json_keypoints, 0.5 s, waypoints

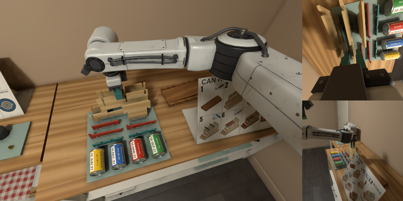R 907 124 171, -1 0 -100, -98 18 1, 22. Base. Camera 510 163 604, 56 -27 -79, -43 -90 0
{"arm": {"points": [907.6, 124.2, 291.4, 927.8, 120.4, 171.3, 886.1, 127.9, 171.5]}, "base": [0.0, 0.0, 0.000]}

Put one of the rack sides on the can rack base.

{"arm": {"points": [908.0, 124.3, 272.8, 928.5, 120.6, 152.8, 886.9, 128.1, 152.9]}, "base": [0.1, 0.1, 0.000]}
